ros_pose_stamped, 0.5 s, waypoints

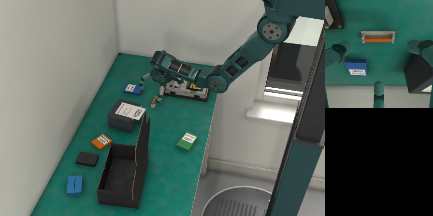R 561 -122 72, 34 3 -94, 39 90 17, 92, tips 0 -54 153, 48 28 152, -46 27 153. Base. Camera 53 1259 1340, 23 -69 -68, -95 -32 0
pose: {position: {x: 0.5614, y: -0.1224, z: 0.0716}, orientation: {x: 0.212, y: 0.962, z: 0.053, w: 0.166}}
gripper: {position: 0.0920}
thumb: {thumb_x: 0.0000, thumb_y: -0.0537, thumb_z: 0.1526}
index: {index_x: 0.0485, index_y: 0.0280, index_z: 0.1525}
middle: {middle_x: -0.0460, middle_y: 0.0266, middle_z: 0.1526}
base: {forward: 0.0000, left: 0.0000, turn_left: 0.000}

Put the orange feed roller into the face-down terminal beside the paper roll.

pose: {position: {x: 0.5733, y: -0.1235, z: 0.0387}, orientation: {x: 0.213, y: 0.962, z: 0.052, w: 0.166}}
gripper: {position: 0.0912}
index: {index_x: 0.0470, index_y: 0.0270, index_z: 0.1525}
middle: {middle_x: -0.0462, middle_y: 0.0269, middle_z: 0.1526}
base: {forward: 0.0010, left: 0.0000, turn_left: 0.000}
